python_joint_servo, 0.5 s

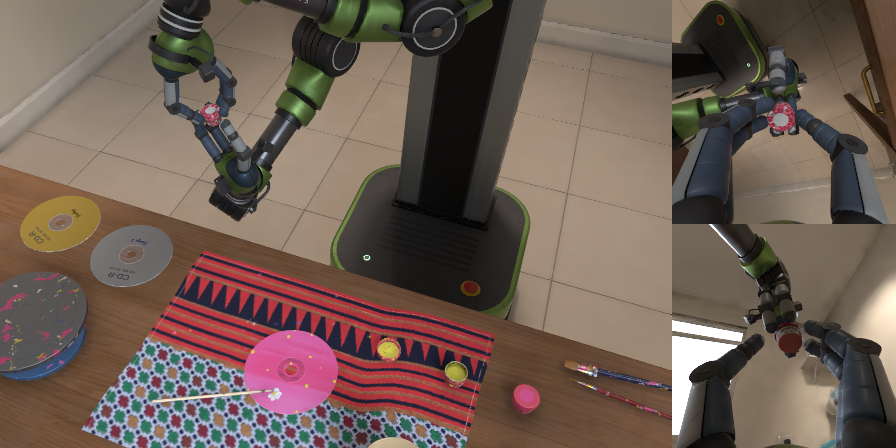R joints 22 4 52 145 -109 -105, 439 -320 92, 10 -18 98, -42 -90 -12, 43, tips 0 -30 146, 12 29 147, -12 29 146. L joints -58 49 66 -12 -88 -161, 443 -327 114, -14 14 -98, 79 -58 -20, 24, tips 0 20 146, 12 -18 146, -12 -24 146. Torso joints 465. Camera 1110 140 702, -64 -24 -73, -36 93 1
right.servo_j([0.380, 0.073, 0.914, 2.534, -1.907, -1.835])
right.gripper.move(0.043)
right.move_thumb(0.000, -0.030, 0.146)
right.move_index(0.012, 0.029, 0.147)
right.move_middle(-0.012, 0.029, 0.146)
left.servo_j([-1.011, 0.854, 1.149, -0.204, -1.542, -2.814])
left.gripper.move(0.024)
left.move_thumb(0.000, 0.020, 0.146)
left.move_index(0.012, -0.018, 0.146)
left.move_middle(-0.012, -0.024, 0.146)
torso.move(0.465)

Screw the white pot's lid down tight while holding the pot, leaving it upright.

right.gripper.move(0.042)
right.move_index(0.012, 0.030, 0.147)
left.servo_j([-1.035, 0.910, 1.054, -0.393, -1.641, -2.533])
left.gripper.move(0.008)
left.move_thumb(0.000, 0.012, 0.143)
left.move_index(0.012, -0.012, 0.144)
left.move_middle(-0.012, -0.018, 0.145)
